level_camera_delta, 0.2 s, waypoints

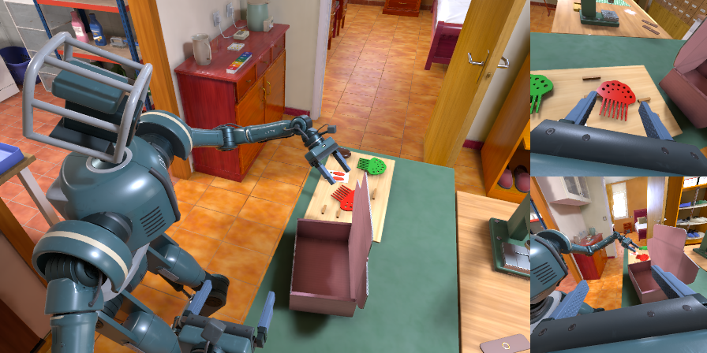R -59 575 332, 26 18 95, 96 -8 -25, 110. L 232 771 875, 59 57 -58, -70 0 -71, 74. Base. Camera 1720, -1 66 75, 100 2 0

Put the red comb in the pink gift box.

R500500500 L511525489500501500500 B500500500
